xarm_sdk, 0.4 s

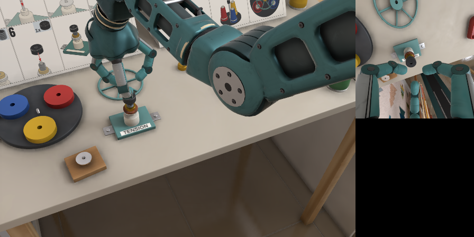R 548 156 121, -14 -15 -98, -70 -68 21, 36, tips 0 -26 136, 23 13 136, -23 13 136. Camera -4 287 648, 61 -27 -74, -38 -92 1
arm.set_servo_cartesian([548.3, 156.4, 121.0, 168.1, -0.2, -45.7])
arm.set_gripper_position(207)
arm.move_thumb(0.0, -26.3, 136.3)
arm.move_index(22.9, 13.2, 136.0)
arm.move_middle(-22.7, 13.1, 136.0)

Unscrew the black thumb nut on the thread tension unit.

arm.set_servo_cartesian([549.4, 156.6, 113.8, 168.4, -0.2, -45.7])
arm.move_thumb(0.0, -26.1, 136.2)
arm.move_index(23.2, 12.8, 136.0)
arm.move_middle(-23.0, 12.7, 136.0)
